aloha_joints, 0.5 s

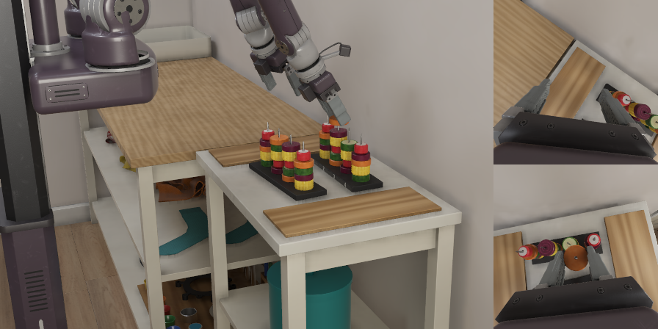R joints -19 40 43 68 -92 9 -72, 576 -49 164, 50 0 -86, 1 -100 0, 43. L joints -1 36 36 87 -120 14 -37, 546 228 178, 45 20 -87, 42 -91 1, 94. Torso joints 908. Base. Camera -130 -1592 638, 28 90 -33, 95 -31 -4
[-0.020, 0.631, 0.628, 1.525, -2.090, 0.247, -0.639, 1.00, -0.329, 0.693, 0.751, 1.196, -1.599, 0.158, -1.265, 0.46, 0.908, 0.000, 0.000, 0.000]

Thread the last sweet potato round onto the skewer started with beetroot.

[-0.018, 0.635, 0.641, 1.512, -2.102, 0.251, -0.628, 1.00, -0.368, 0.727, 0.732, 1.178, -1.579, 0.173, -1.251, 0.43, 0.908, 0.000, 0.000, 0.000]
